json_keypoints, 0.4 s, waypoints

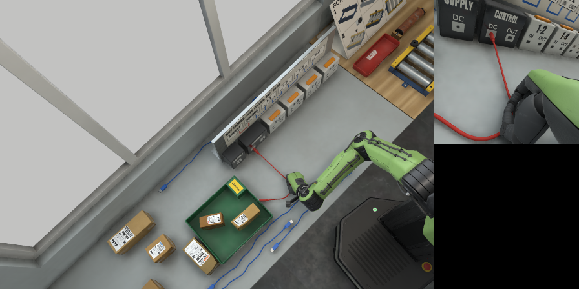R 298 -473 -3, 19 -10 -98, -46 -89 0, 0, tips 17 43 107, 19 53 110, 6 44 74, -10 40 66. Base. Camera 569 -208 1621, -8 -35 -93, -80 58 -15
{"arm": {"points": [275.9, -461.5, 114.3, 303.0, -464.4, -3.0, 293.9, -482.2, -3.0], "thumb": [17.3, 43.1, 107.0], "index": [18.9, 52.9, 109.5], "middle": [6.3, 43.7, 74.2], "ring": [-10.1, 40.3, 65.8]}, "base": [0.0, 0.0, 0.000]}

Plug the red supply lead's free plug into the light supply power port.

{"arm": {"points": [248.8, -447.9, 133.0, 275.2, -453.1, 15.6, 266.9, -471.2, 16.2], "thumb": [19.5, 55.8, 98.4], "index": [22.0, 39.4, 100.6], "middle": [6.3, 43.7, 71.2], "ring": [-10.1, 40.3, 62.8]}}
